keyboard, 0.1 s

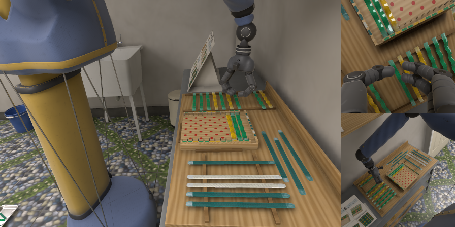R 252 419 931, -12 99 -6, -81 -6 58, 14, tips 0 -19 159, 15 17 160, -15 18 161. Base. Camera 499, -4 46 89, 100 9 0

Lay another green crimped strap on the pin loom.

> d5 f3 w14 q8
